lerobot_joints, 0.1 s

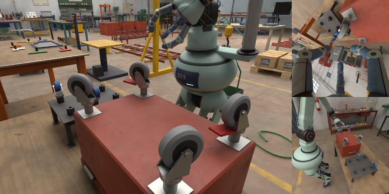R joints -44 13 121 -54 69 51, 369 120 450, 37 -62 -69, 88 48 4, 57, tips 0 -37 146, 32 18 147, -32 18 146. Torso joints 287. Base. Camera 809 569 523, -58 -70 -42, -77 64 -1
{"j1.pos": -44.2, "j2.pos": 12.6, "j3.pos": 120.8, "j4.pos": -54.3, "j5.pos": 68.8, "j6.pos": 50.6, "grip.pos": 40, "thumb_x.pos": 0.0, "thumb_y.pos": -36.8, "thumb_z.pos": 146.3, "index_x.pos": 31.6, "index_y.pos": 18.4, "index_z.pos": 146.6, "middle_x.pos": -31.8, "middle_y.pos": 18.4, "middle_z.pos": 146.3, "t1.pos": 286.8, "forward.pos": 0.0, "left.pos": 0.0, "turn_left.pos": 0.0}

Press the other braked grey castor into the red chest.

{"done": true}
